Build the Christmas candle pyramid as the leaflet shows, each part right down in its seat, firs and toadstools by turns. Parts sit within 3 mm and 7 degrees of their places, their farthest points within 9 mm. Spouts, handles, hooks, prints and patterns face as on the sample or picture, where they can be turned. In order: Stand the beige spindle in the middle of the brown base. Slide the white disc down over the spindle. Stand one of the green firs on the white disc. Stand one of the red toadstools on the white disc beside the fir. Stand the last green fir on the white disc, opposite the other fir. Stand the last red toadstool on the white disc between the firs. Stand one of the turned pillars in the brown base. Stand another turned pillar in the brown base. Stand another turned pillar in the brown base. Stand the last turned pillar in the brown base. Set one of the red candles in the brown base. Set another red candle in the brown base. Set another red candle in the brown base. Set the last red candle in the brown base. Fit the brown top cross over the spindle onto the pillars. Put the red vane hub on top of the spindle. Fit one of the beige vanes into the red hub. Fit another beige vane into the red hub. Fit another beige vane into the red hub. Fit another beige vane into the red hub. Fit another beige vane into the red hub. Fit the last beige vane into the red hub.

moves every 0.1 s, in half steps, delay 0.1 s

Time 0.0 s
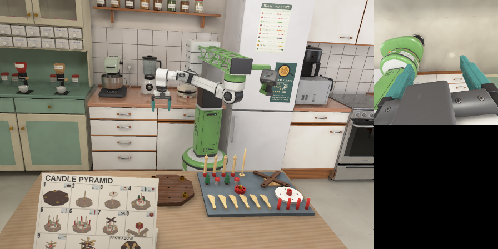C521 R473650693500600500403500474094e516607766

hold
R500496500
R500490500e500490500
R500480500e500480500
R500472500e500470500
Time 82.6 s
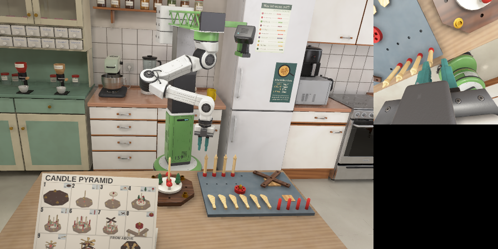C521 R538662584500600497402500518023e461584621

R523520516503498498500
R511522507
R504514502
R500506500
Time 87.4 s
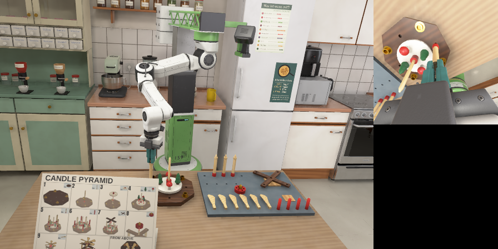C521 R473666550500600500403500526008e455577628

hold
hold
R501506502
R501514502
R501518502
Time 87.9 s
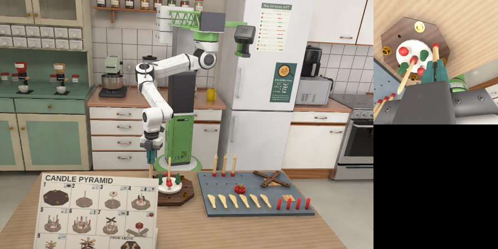C521 R474668550500600500403500526008e455578628

R500518500
R500520500
R501522502
R502524503
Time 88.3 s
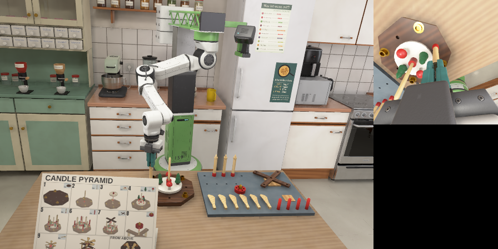C521 R473671550500600500403500526008e456580628

R502526503
R502522503
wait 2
R502512503
R502508503
R501504502
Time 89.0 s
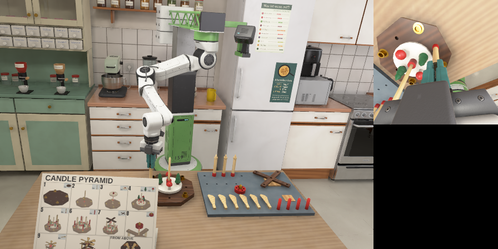C521 R473672550500600500403500526008e456581628

R501500502502500499514
R501498502
hold
hold
hold
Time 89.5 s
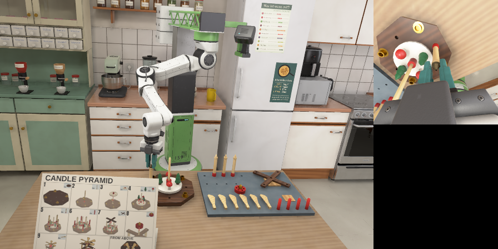C521 R474672550500600500403500526022e456581628

hold
R500498500
R500486500
R500470500e494476501
R506444503e489462504
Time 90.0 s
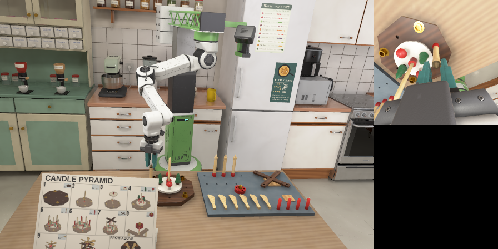C521 R474669550500600500403500526022e455579628

R518426508500500500503e484452509
R542430517
R567446523500498500500
R588474532500496500500
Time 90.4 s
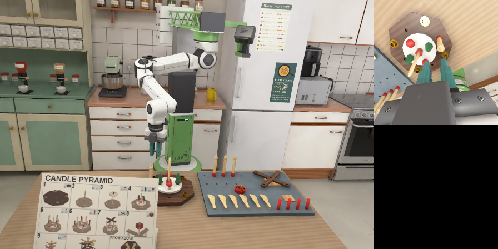C521 R480657553500600500403500526022e453572630

R600494537e505504493
R606506543502496499500e510510485
R606508543e513510479
R606508543500496500500
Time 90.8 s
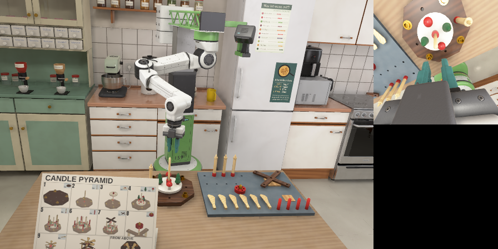C521 R501655561500600500403500523025e454572628

R606506543
R603508546500498500500
R603508546500496500500
R603508549e534526459
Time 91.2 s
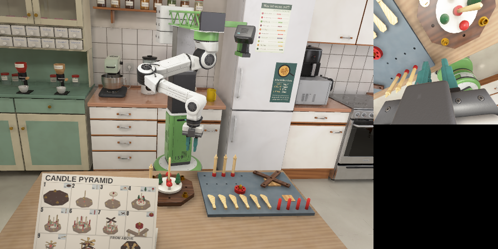C521 R527657571500600500402500520025e459579621

R599508551502496499500e539524456
R598508554e543532459
R593510557500496500500e545538462
R577522552e543540470
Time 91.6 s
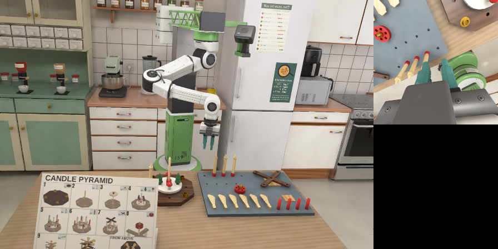C521 R548659583500600500402500518025e468585612

R556530541500498500500
R533534525
R513530511
R503518501
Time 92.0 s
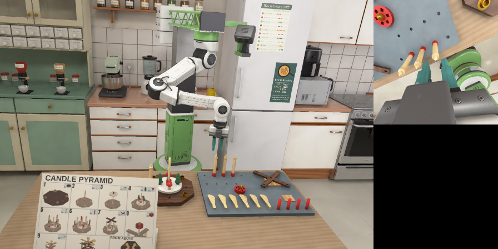C521 R556666589499600500401499517025e474592609

hold
hold
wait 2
R498506501
R498514501
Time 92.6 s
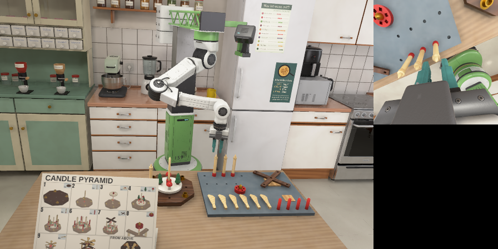C521 R556667588500600500401500517025e474592610

R500524500
R500532500499498498500
R500528500
R498518501500500500500
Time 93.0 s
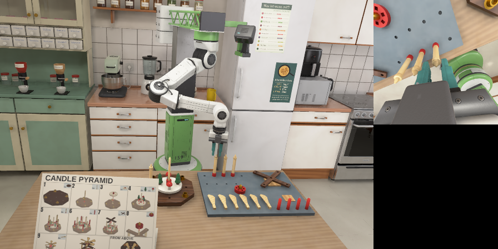C521 R555673588500600500401500516025e475596611

R500508500
hold
hold
R500500500500500500475
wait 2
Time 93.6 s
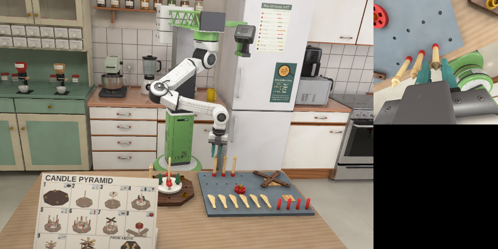C521 R555674588500600500401500516025e475596611

hold
hold
hold
R500496500
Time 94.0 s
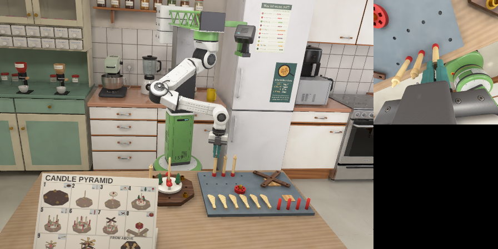C521 R555674588500600500401500516008e475596611

R500486500
R500470500
R494448497e486466492
R482434492e478454494
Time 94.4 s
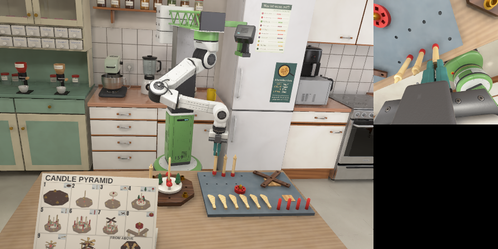C521 R555670588500600500401500516008e475595611

R458446480500502500500e467454510
R438468469500504500500e458460527
R416492463500504500500e451466543
R400504463500504500500e450470553
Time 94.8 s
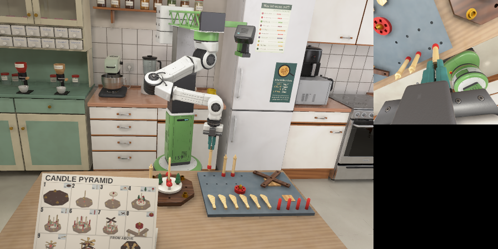C521 R542660582500600500402500519008e465584615

R392506470500506500500e451474559
R391500476500506500500e454470559
R389496481500504500500e456466560
R390492486500504500500e461466560
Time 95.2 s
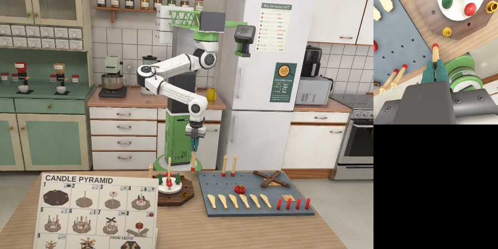C521 R522661577500600500402500522008e457580625

R389490488501506502500e466468557
R395492491501506502500e472470551
R415508494e480486542
R440526496498502501500e493504523
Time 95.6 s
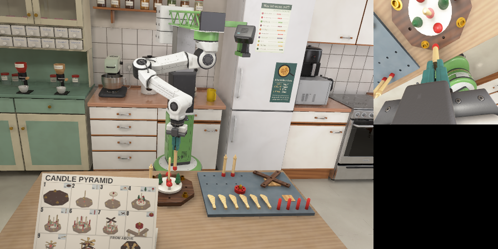C521 R497660575500600500403500525008e449572639

R466534497
R486530499
R497518499
R500506500
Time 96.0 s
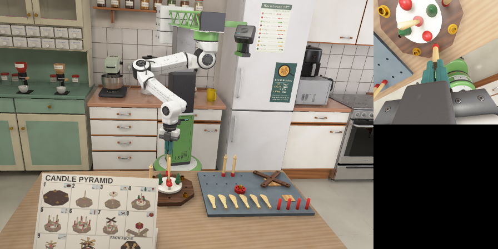C521 R493666574500600500403500526008e449575641

hold
hold
R501506502
R503512501
R502518499
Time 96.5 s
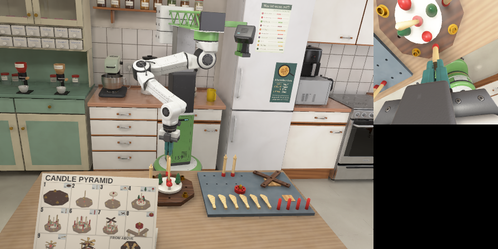C521 R493667574500600500403500526008e449576641

R500518500
R501520502502500499500
R501520502
R501524502
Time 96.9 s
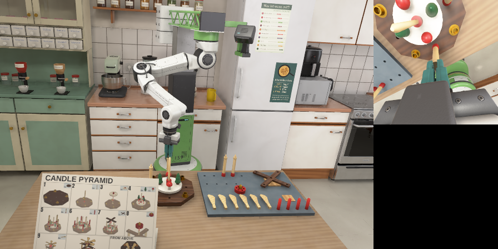C521 R493671574500600500403500526008e450579640

R500526504
R500522504
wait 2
R501512502
R501508502
R501504502
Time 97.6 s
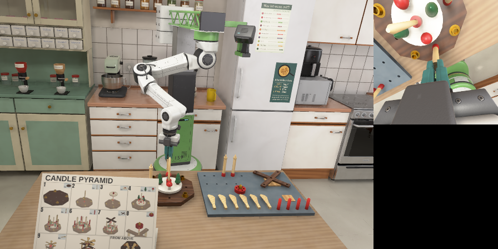C521 R493672574500600500403500526008e450580640

R500500500500500500514
R500498500
hold
hold
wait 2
